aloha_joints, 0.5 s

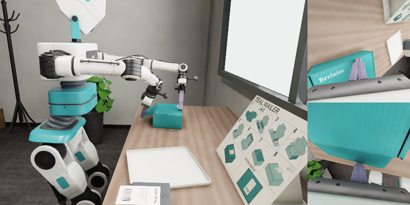R joints 88 -6 -111 66 126 -56 71, 384 176 820, -30 39 -87, -26 -91 -32, 0. L joints 83 21 -89 35 120 -83 2, 615 148 877, -9 -53 -84, -12 -84 54, 0. Torso joints 338. Base. Camera 449 -1126 1249, 0 97 -26, 100 0 1
[1.450, 0.371, -1.551, 0.605, 2.095, -1.445, 0.027, 0.00, 1.532, -0.112, -1.933, 1.156, 2.191, -0.983, 1.233, 0.00, 0.338, 0.000, 0.000, 0.000]

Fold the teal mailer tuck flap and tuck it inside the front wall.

[1.482, 0.363, -1.544, 0.618, 2.052, -1.399, 0.035, 0.04, 1.516, -0.110, -1.884, 1.087, 2.241, -1.075, 1.188, 0.00, 0.338, 0.000, 0.000, 0.000]
